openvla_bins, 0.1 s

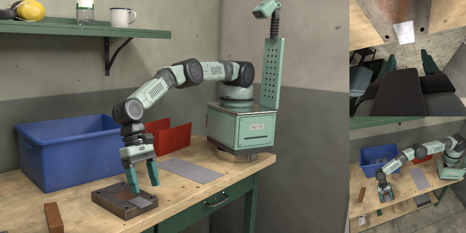R -87 203 986, 24 97 -5, 70 -13 70, 67. Camera 505, 2 -98 -21

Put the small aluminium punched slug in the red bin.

128 135 130 128 129 128 181
